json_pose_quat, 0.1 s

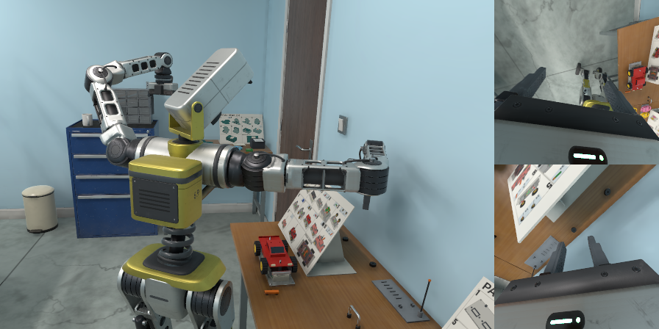R 419 -521 259, 18 0 -98, 98 1 18, 42. L 420 312 518, 0 0 -100, 0 -100 0, 110. Base. Camera -852 -499 721, 91 31 -27, 34 -94 4
{"right": {"position": [0.419, -0.521, 0.259], "rotation": [0.064, 0.701, 0.707, 0.065], "gripper": 0.042}, "left": {"position": [0.420, 0.312, 0.518], "rotation": [0.000, 1.000, 0.000, 0.000], "gripper": 0.110}, "base": [0.000, 0.000, 0.000]}

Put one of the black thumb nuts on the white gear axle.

{"right": {"position": [0.421, -0.536, 0.219], "rotation": [0.072, 0.751, 0.653, 0.065]}, "left": {"position": [0.421, 0.312, 0.518]}}
